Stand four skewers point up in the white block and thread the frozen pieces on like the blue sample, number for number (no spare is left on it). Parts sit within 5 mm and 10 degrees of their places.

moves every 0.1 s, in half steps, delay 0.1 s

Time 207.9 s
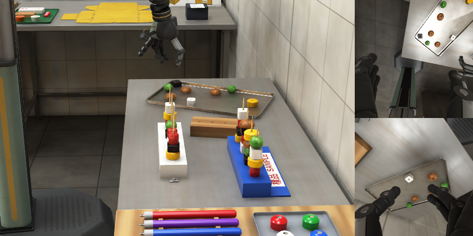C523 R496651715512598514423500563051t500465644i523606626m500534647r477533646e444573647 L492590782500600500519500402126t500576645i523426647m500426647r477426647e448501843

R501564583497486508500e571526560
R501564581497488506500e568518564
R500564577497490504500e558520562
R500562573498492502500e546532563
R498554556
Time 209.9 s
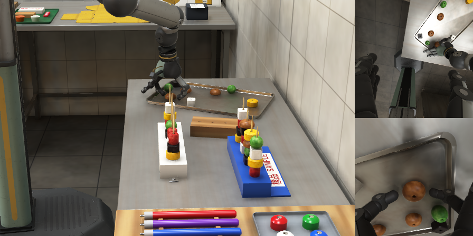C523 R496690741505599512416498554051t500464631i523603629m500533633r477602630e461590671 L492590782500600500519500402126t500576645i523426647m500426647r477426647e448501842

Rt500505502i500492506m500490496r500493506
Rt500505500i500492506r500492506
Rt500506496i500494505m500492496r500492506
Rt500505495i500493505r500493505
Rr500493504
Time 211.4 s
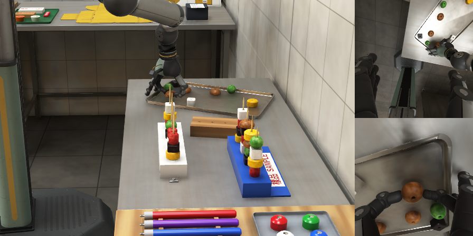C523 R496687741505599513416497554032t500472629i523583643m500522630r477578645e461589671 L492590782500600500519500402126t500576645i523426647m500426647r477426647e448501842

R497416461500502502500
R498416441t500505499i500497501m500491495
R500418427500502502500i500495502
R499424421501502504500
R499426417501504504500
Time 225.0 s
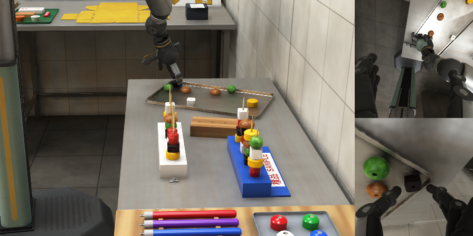C523 R501685774530592523463489592046t500467645i523603628m500531647r477544651e478577692 L492590782500600500519500402126t500576645i523426647m500426647r477426647e448501842

Rr500498499
Rr500497499
Rr500497499
Rt500506500m500496500r500497499
Rr500497499
Rt500507500m500496500r500497499
Rt500507500m500496500r500497499
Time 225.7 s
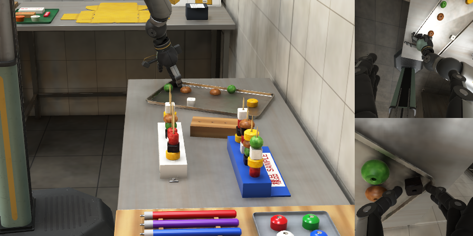C523 R501686774530592523463489592041t500471645i523603628m500529647r477539649e478578692 L492590782500600500519500402126t500576645i523426647m500426647r477426647e448501842

Rt500506500m500496500r500497499
Rt500504500m500495500r500497499
Rt500502500m500496500r500497499
Rt500502500m500495500r500497499
Rt500503499m500495499
Rt500505499m500494499
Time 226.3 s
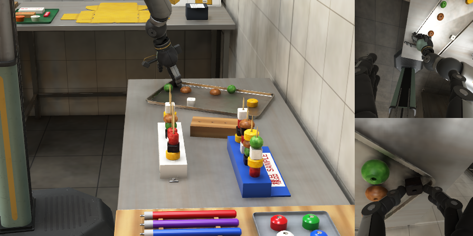C523 R501686774530592523463489592029t500477645i523603628m500523647r477534647e478578692 L492590782500600500519500402126t500576645i523426647m500426647r477426647e448501842

Rt500506498m500493498
Rr500499500
hold
R498486500
R496464499
R498444486e505464480
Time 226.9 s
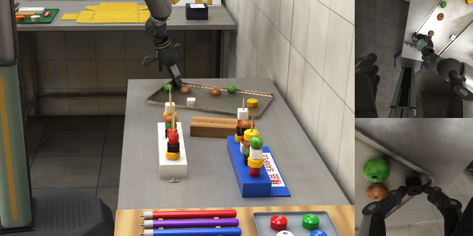C523 R501684774530592523463489592026t500478644i523603628m500522647r477533647e478578692 L492590782500600500519500402126t500576645i523426647m500426647r477426647e448501842

R497430463500502500500
R496430439
R495440419500504500500
R497448405500506500500
R495456400500506500500e450460410
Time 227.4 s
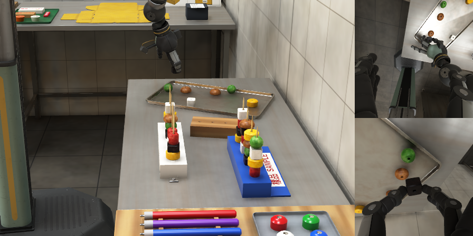C523 R501666756531592523466489593025t500479644i523603628m500522647r477533647e472565672 L492590782500600500519500402126t500576645i523426647m500426647r477426647e447501842

R496458398500506500500
R497458403500506500500
R495458400498506502500
R495458402498506502500
R497458401500508500500
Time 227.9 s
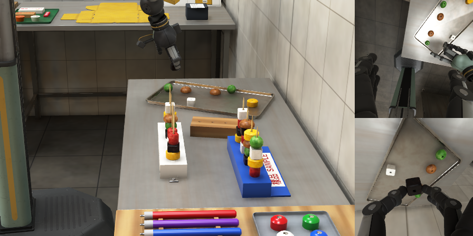C523 R500656731532593521470489595025t500479644i523603628m500521647r477533647e457558653 L492590782500600500519500402126t500576645i523426647m500426647r477426647e447501842

R495458400500508500500
R495458400498508500500
R497458401498508500500
R497458403500508500500
R498458399500508500500
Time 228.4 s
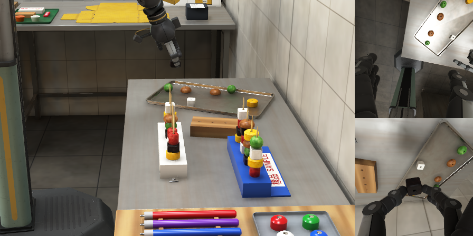C523 R500645703533592519478489597025t500479644i523603628m500521647r477533647e432553638 L492590782500600500519500402126t500576645i523426647m500426647r477426647e447501842

R496464398498508500500
R496468397498508500500
R496476397500508500500e439506492
R496482395500508500500e446510495
R496488395498508500500
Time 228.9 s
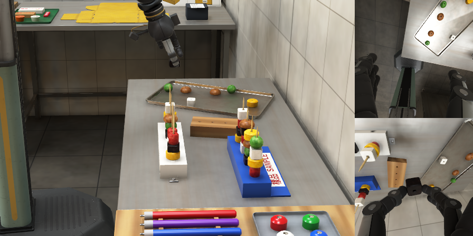C523 R500637675534592517485488598025t500479644i523603628m500521647r477533647e411553632 L492590782500600500519500402126t500576645i523426647m500426647r477426647e447501842

R497494393498508500500
R495498392500508500500
R496496395500506500500
R497496391498506500500e492502501
R496498395498506500500e504504499
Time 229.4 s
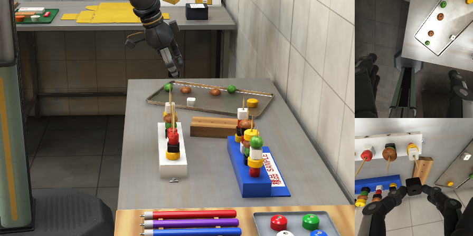C523 R499636642535592514491488599025t500479644i523603628m500521647r477533647e401553631 L492590782500600500519500402126t500576645i523426647m500426647r477426647e447501842

R496500397498506500500e508498499
R497502405498504500500e516496502
R494508425e518500502
R499514451498502500500
R497516475
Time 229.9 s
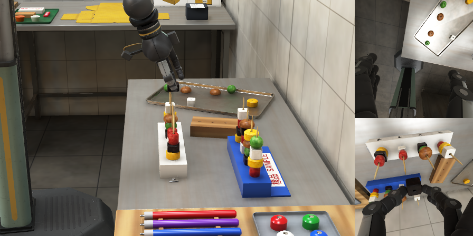C523 R499637620536593513494488599025t500479644i523603628m500521647r477533647e403553631 L492590782500600500519500402126t500576645i523426647m500426647r477426647e447501843

hold
hold
hold
hold
hold
R498506502504500501500
